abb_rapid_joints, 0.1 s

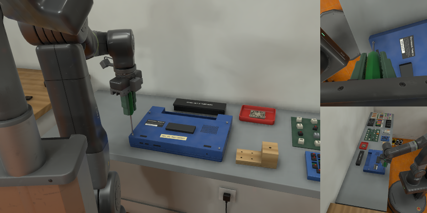R joints 0 6 100 0 74 -59, 387 -64 966, 0 0 -100, 86 -51 0, 24. Torso joints 326. Base. Camera -486 -192 1438, 88 3 -47, 0 -100 -5
MoveAbsJ [-0.3,5.9,100.5,-0.1,73.5,-58.9], vmax, fine, tool0;
g_MoveTo 23.9;
Set_torso [325.7];
Set_base [0.0,0.0,0.0];

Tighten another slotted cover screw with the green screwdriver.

MoveAbsJ [-0.5,5.9,100.5,-0.1,73.6,-31.3], vmax, fine, tool0;
g_MoveTo 0.0;
